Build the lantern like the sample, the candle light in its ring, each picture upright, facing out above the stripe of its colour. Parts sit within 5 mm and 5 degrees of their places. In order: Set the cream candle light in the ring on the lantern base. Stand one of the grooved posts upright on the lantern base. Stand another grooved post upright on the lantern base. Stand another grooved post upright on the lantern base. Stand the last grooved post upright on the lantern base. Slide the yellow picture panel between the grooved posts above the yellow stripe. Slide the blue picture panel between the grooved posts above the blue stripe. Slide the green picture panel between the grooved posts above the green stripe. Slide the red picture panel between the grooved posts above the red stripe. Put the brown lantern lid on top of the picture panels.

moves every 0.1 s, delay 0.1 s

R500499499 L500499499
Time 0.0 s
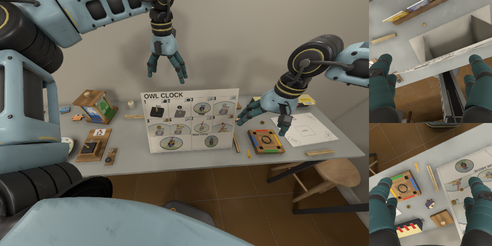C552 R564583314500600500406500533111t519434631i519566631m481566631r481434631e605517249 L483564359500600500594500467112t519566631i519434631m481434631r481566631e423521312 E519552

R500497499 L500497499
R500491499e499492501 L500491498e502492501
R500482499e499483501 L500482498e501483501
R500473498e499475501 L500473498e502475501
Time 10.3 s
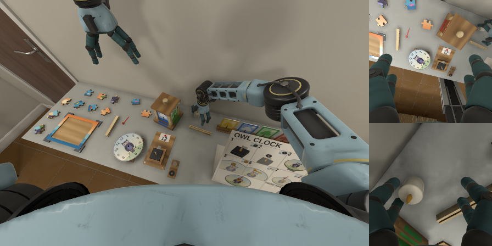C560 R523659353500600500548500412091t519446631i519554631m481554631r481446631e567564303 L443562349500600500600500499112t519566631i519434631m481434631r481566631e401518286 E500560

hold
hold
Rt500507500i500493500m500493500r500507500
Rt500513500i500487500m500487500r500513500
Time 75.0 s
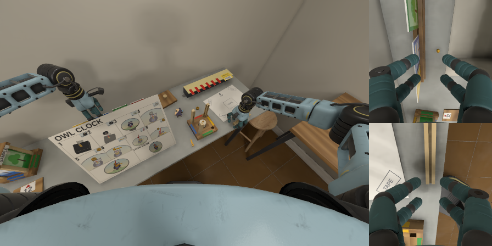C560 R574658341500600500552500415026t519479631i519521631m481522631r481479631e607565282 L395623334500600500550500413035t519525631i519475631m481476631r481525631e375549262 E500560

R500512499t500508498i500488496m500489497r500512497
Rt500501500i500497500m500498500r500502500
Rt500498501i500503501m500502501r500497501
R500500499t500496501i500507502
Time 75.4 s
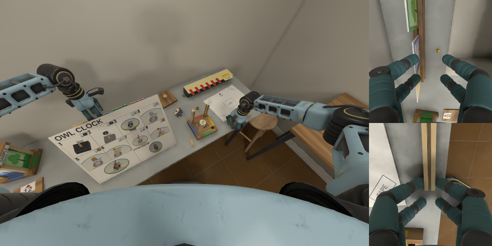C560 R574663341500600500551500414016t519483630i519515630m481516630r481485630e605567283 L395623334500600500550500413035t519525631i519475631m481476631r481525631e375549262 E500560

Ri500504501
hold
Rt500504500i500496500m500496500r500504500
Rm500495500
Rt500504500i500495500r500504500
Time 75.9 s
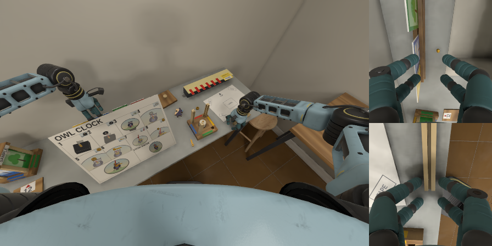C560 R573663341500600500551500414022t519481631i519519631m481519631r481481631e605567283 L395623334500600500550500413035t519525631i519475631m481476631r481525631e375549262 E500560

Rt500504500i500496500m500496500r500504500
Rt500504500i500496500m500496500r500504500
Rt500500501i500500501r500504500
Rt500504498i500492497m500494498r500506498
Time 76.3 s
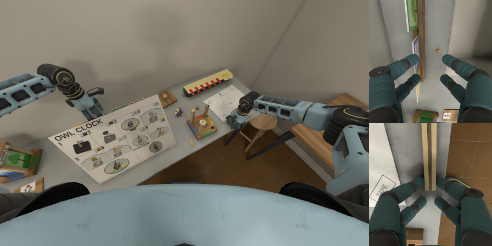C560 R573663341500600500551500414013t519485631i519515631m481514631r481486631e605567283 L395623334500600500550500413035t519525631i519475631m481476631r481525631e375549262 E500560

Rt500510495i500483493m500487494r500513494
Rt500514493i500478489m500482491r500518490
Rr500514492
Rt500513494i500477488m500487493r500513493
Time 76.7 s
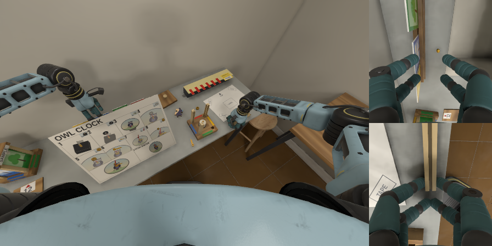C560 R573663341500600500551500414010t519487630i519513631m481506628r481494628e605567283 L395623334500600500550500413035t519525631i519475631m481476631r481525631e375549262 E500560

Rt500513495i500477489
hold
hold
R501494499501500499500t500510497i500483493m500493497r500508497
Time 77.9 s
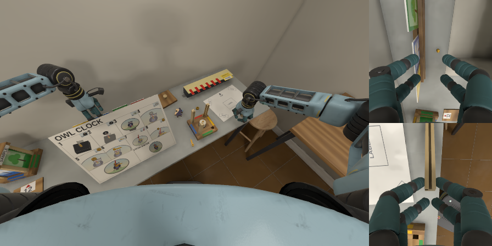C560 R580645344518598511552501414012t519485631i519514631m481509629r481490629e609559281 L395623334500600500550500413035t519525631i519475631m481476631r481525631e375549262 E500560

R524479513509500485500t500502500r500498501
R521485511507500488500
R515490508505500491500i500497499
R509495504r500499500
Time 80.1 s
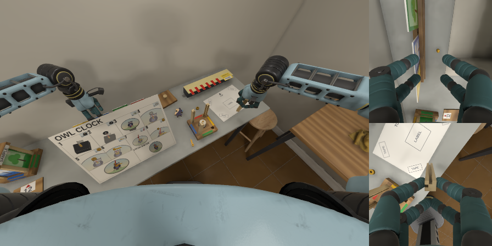C560 R570613342511597524594498465010t519487631i519513631m481506628r481494628e616547273 L395623334500600500550500413035t519525631i519475631m481476631r481525631e375549262 E500560

R459494482489461502500i500481491m500490495r500510495
R457500481488461501500
R457505481489462500500t500511495
R460511482490465500500m500491495r500509495e481500523
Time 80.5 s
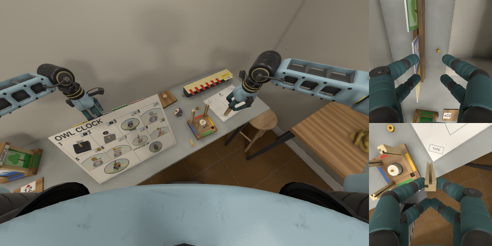C560 R556612336500599513599499511010t519487631i519513631m481506628r481494628e613546277 L395623334500600500550500413035t519525631i519475631m481476631r481525631e375549262 E500560

R466516484491469499500
R475521488493477500500
R484524491496485500500t500512495i500479490m500489494r500511494
R492521495t500513495m500488494r500512494
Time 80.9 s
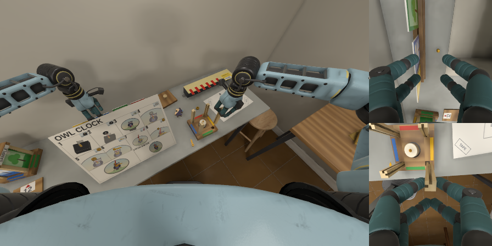C560 R544617331498600502589501545010t519487630i519513631m481506628r481494628e607547285 L395623334500600500550500413035t519525631i519475631m481476631r481525631e376549262 E500560

R498516497i500478490
hold
R501503499500500500500i500479490
hold
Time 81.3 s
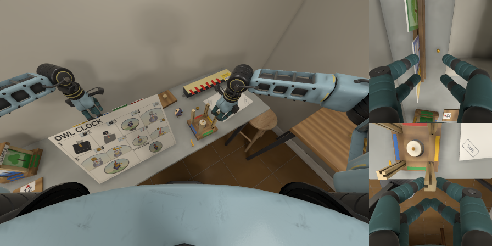C560 R543623330498600501588501548010t519487631i519513631m481506628r481494628e605549287 L395623334500600500550500413035t519525631i519475631m481476631r481525631e375549262 E500560

hold
hold
R501501498501500499500
R501502498501500498500t500512495i500480491m500489495r500511495
R501505498501500498500
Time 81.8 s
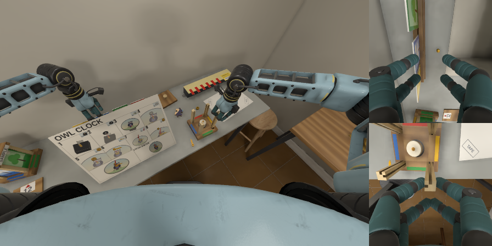C560 R543623330498600501587501548010t519487631i519513631m481506628r481494628e605549287 L395623334500600500550500413035t519525631i519475631m481476631r481525631e375549262 E500560

R500507498501500498500
R500509498
R501510499
R501513499
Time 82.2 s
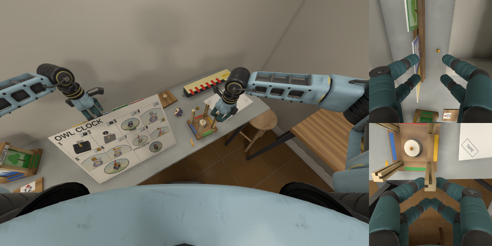C560 R543625330501600502587498549010t519487631i519513631m481506628r481494628e604550288 L395623334500600500550500413035t519525631i519475631m481476631r481525631e375549262 E500560

R501514499
R501514499i500481491m500490495r500510495
R501511499
R500507499t500512496
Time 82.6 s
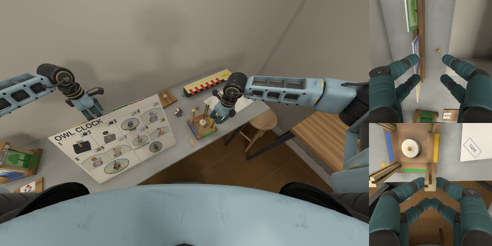C560 R543630330501600502587498548010t519487631i519513631m481506628r481494628e604552288 L395623334500600500550500413035t519525631i519475631m481476631r481525631e375549262 E500560

R500503499
hold
hold
R501500499t500508497i500486494m500493497r500507497 L497499498
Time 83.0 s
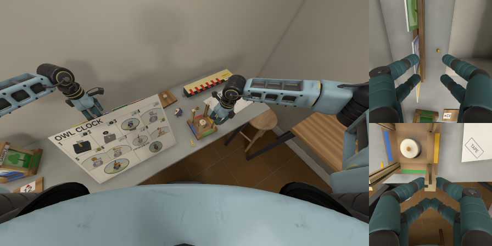C560 R543632330501600503587498548010t519487631i519513631m481506628r481494628e603553288 L395623334500600500550500413035t519525631i519475631m481476631r481525631e376549262 E500560

R501499499t500503499i500495498m500498499r500502499 L491499497
R501496499t500499500i500501500m500501500r500499500 L481499495
R501493499t500497500i500503500m500503500r500497500 L470499493
R500488499t500495500i500505500m500505500r500495500 L458498490
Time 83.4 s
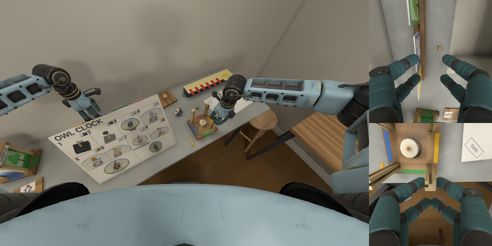C560 R543631330501600502587498548013t519485631i519515631m481507629r481493629e603553288 L391623333500600500550500413035t519525631i519475631m481476631r481525631e375549260 E500560

R501483498t500483500i500517500m500519502r500481502 L451498489
R503476497t500478500i500522500m500527502r500473502 L451498489
R507470495t500483500m500524502r500476502 L457499490
R514466492499500500500r500485500 L470499492
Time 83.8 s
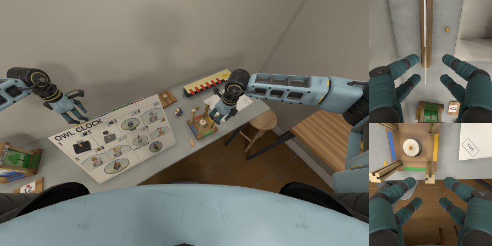C560 R543625329501600503587498548049t519466631i519532632m481527631r481473631e605551287 L374623330501600500550500413035t519525631i519475631m481476631r481525631e374550256 E500560

R520467487498500501500e517485482 L481499494
R524471485m500504500r500496500 L492498497
R524477484498500501500m500502500r500498500
R520485487
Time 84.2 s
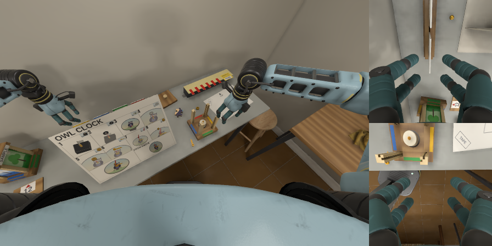C560 R550614325500600502587499549060t519462631i519538631m481537631r481463631e610546281 L367623328500600500550500413035t519525631i519475631m481476631r481525631e373550254 E500560

R514491491
R508495495
hold
hold
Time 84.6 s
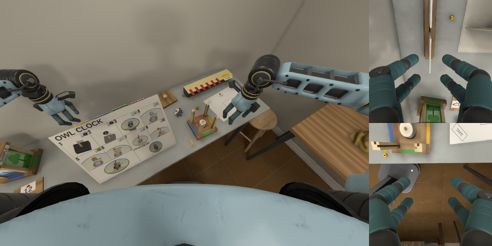C560 R554611323500600500587500548060t519462631i519538631m481538631r481462631e614545276 L367623329500600500550500413035t519525631i519475631m481476631r481525631e373550254 E500560

hold
L500505498t500496500i500505500m500505500r500496500
L500511499501501500500
L500520499t500496500i500505500m500505500r500496500
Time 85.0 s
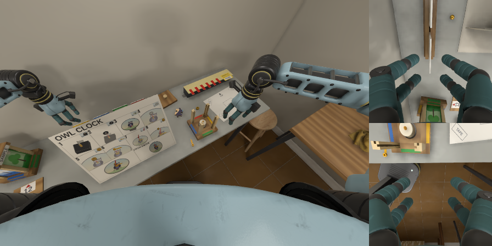C560 R554611322500600500587500548060t519462631i519538631m481538631r481462631e614545276 L367624328500600500550500413031t519523631i519477631m481478631r481523631e373550254 E500560

L500526499t500496500i500505500m500505500r500496500
L500529499500501500500t500496500i500505500m500505500r500496500
L500527499t500496500i500505500m500505500r500496500
L501521499t500496500i500505500m500505500r500496500e502501509
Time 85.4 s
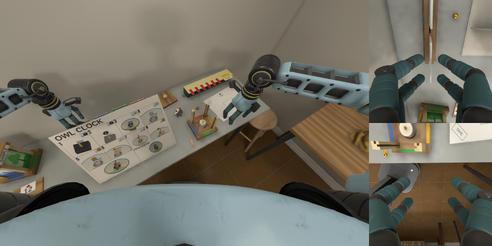C560 R554611322500600500587500548060t519462631i519538631m481538631r481462631e615545276 L367633329500600500548500413020t519518631i519482631m481483631r481518631e374551256 E500560

L501513499t500496500i500505500m500505500r500496500
L501506499t500496500i500505500m500505500r500496500
Lt500496500i500505500m500505500r500496500
Lt500496500i500505500m500505500r500496500
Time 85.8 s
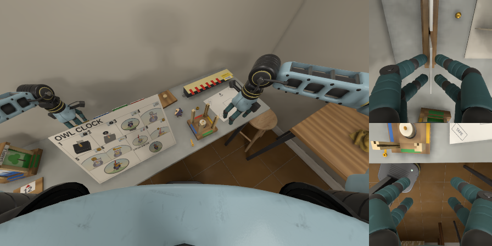C560 R554610322500600500587500548060t519462631i519538631m481538631r481462631e614545276 L367638329500600500548500412009t519513631i519488631m481489631r481514631e374552258 E500560

Lt500496500i500505500m500505500r500496500
Lt500496500i500505500m500505500r500496500
Lt500495500i500504500r500496500
Lt500499500i500502499m500502499r500499500
Lt500494497i500510495m500510495r500492496
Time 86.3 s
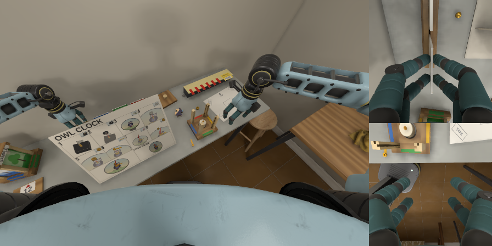C560 R554610322500600500587500548060t519462631i519538631m481538631r481462631e614545276 L367638329500600500548500412000t519509632i519493632m481493632r481510631e374552258 E500560

L501497499t500489494i500518490m500519490r500484492
L501492499t500486492i500522487m500522486r500479488
L501484499i500521488m500522487r500480489
L501475498
L501464498m500521488
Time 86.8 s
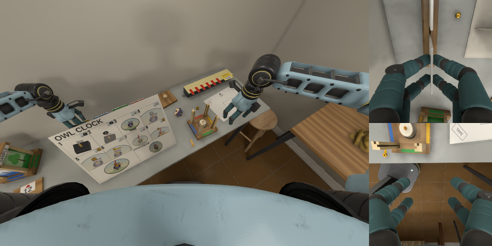C560 R554610322500600500587500548060t519462631i519538631m481538631r481462631e615545276 L367635329500600500548500412000t519508630i519495630m481495631r481508630e374551257 E500560

L501454499t500487494
L501445499
L501439499
L501435499
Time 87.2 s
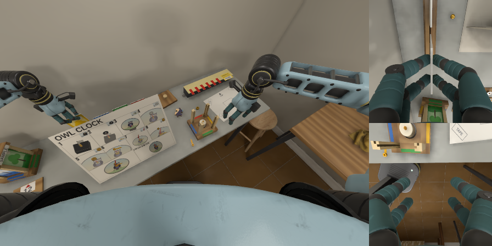C560 R554610322500600500587500548060t519462631i519538631m481538631r481462631e615545276 L367621328500600501548501412000t519508630i519495630m481495631r481508630e373549253 E500560

L502434499
L506437498500497500500
L513441497499495500500
L525449496499490500500
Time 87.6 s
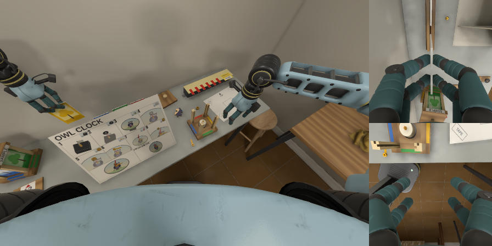C560 R554610322500600500587500548060t519462631i519538631m481538631r481462631e615545276 L367599328500600501549501413000t519508630i519495630m481495631r481508630e372547251 E500560

L538456495499486500500
L549464494499481500500
L556469492500478500500
L560472492500476500500
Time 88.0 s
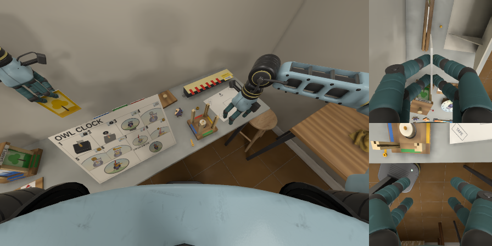C560 R554610322500600500587500548060t519462631i519538631m481538631r481462631e615545276 L378583327500600501562501421000t519508630i519495630m481495631r481508630e373545252 E500560

L561472491500476499500e505488514
L562473491499476499500
L561473491499476499500
L562474491499476499500
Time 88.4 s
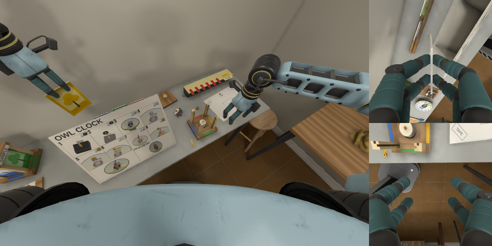C560 R554610322500600500587500548060t519462631i519538631m481538631r481462631e614545276 L399573324499600501581501442000t519508630i519495630m481495631r481508630e374541255 E500560

L562475491500475499500
L562481491500475499500
L562488491500475499500e515481526
L563499491499476499500
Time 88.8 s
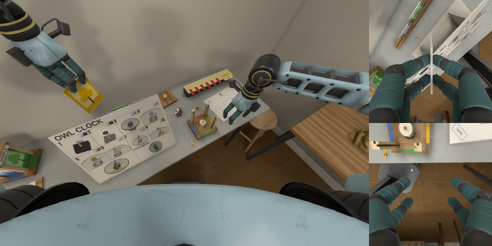C560 R554610322500600500587500548060t519462631i519538631m481538631r481462631e614545276 L419564321499600501595501468000t519508630i519495630m481495631r481508630e377536263 E500560

L564508491499476499500
L565515491500476499500
L565518491500475498500
L565520491500475498500
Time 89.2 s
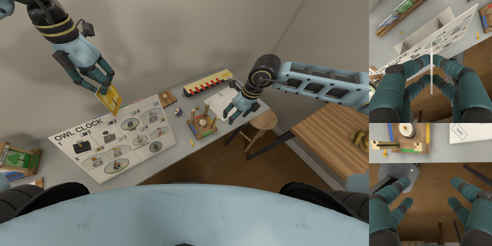C560 R554610322500600500587500548060t519462631i519538631m481538631r481462631e614545276 L441566319498600500600502496000t519508630i519495630m481495631r481508630e383531273 E500560

L564520490500475498500e533487533
L564520490500476499500e537486533
L563520490500476499500e541488532
L558525491500478499500e541494530
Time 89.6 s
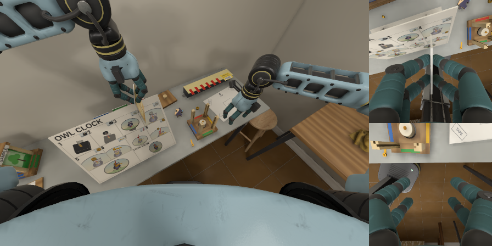C560 R554611322500600500587500548060t519462631i519538631m481538631r481462631e614545276 L463572316499600501597501526000t519508630i519495630m481495631r481508630e394526285 E500560

L550530492500481498500e537500526
L536534494500486498500e528505520
L523536495500491498500
L512532497500495499500
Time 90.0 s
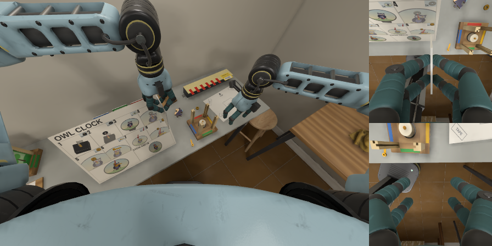C560 R554611322500600500587500548060t519462631i519538631m481538631r481462631e614545276 L481582313499600500588501548000t519508630i519495630m481495631r481508630e407525294 E500560

L505524497
L501513498
L500505498500500499500
hold
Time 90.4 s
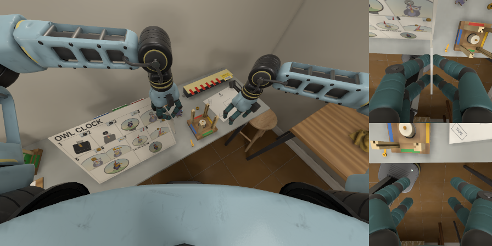C560 R554611322500600500587500548060t519462631i519538631m481538631r481462631e614545276 L484591313499600500586500551000t519508630i519495630m481495631r481508630e410528296 E500560

L499500499
hold
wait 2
L498500499
hold
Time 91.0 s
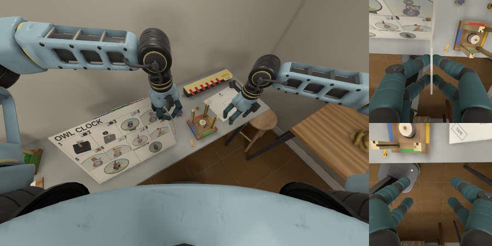C560 R554611322500600500587500548060t519462631i519538631m481538631r481462631e614545276 L484592313500600500586500551000t519508630i519495630m481495631r481508630e410528296 E500560

hold
hold
hold
B506496497
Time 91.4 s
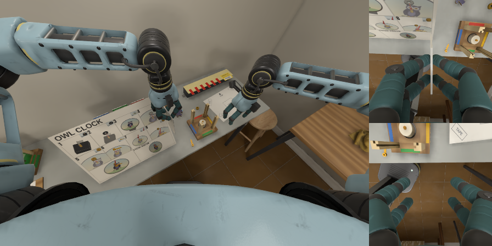C560 R554611322500600500587500548060t519462631i519538631m481538631r481462631e614545276 L484592313500600500586500551000t519508630i519495630m481495631r481508630e409528296 E500560

B517490493
B530482488
L503502504 B539476483
B544472481
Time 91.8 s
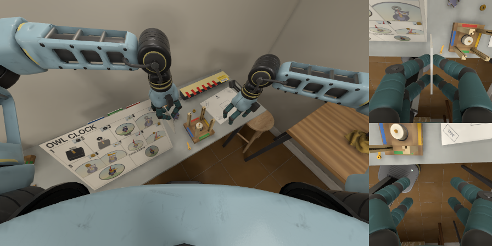C560 R554610323500600501587499548060t519462631i519538631m481538631r481462631e614545277 L484592314501600500586499551000t519508630i519495630m481495631r481508630e409529296 E500560

B544472481
B540475483
L498497494 B531481487
B519489492
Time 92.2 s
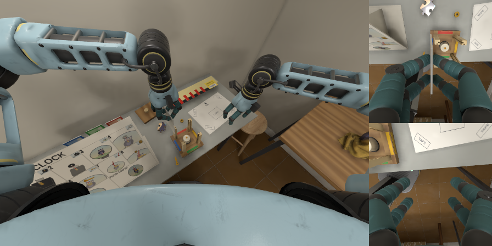C561 R554611322499600500587501548060t519462631i519538631m481538631r481462631e612545273 L483592312500600500586501551000t519508630i519495630m481495631r481508630e407528292 E500560

hold
hold
hold
hold
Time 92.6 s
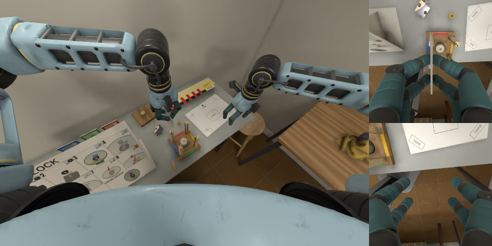C560 R554610322500600500587500548060t519462631i519538631m481538631r481462631e614545275 L483592312500600500586500551000t519508630i519495630m481495631r481508630e409528296 E500560

hold
hold
hold
hold
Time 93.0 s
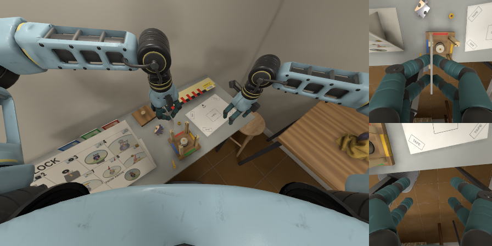C560 R554611322500600500587500548060t519462631i519538631m481538631r481462631e614545275 L484592313500600500586500551000t519508630i519495630m481495631r481508630e409529296 E500560

hold
hold
hold
hold
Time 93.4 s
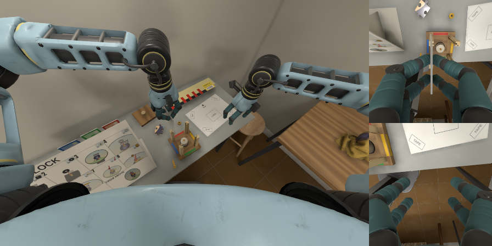C560 R554611322500600500587500548060t519462631i519538631m481538631r481462631e614545276 L484592313500600500586500551000t519508630i519495630m481495631r481508630e409528297 E500560

L503500500
L508499499
L518499500501500499500
L527499502
